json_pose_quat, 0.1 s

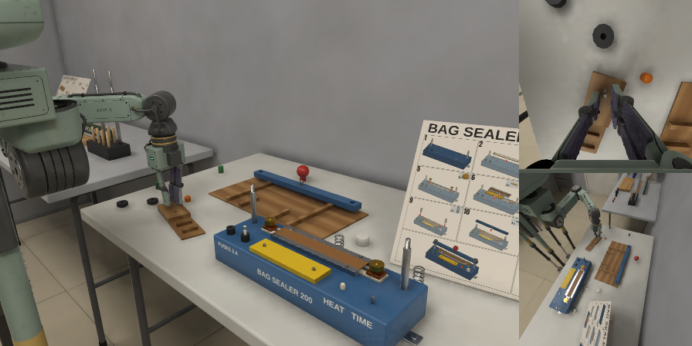R 533 118 41, 0 0 -100, 100 5 0, 17. Base. Camera 17 -796 462, 64 69 -33, 73 -69 -4
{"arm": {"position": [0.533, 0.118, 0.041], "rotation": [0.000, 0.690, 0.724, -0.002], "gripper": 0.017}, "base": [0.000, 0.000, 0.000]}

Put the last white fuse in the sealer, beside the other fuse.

{"arm": {"position": [0.533, 0.118, 0.042], "rotation": [0.001, 0.689, 0.724, -0.002], "gripper": 0.000}}
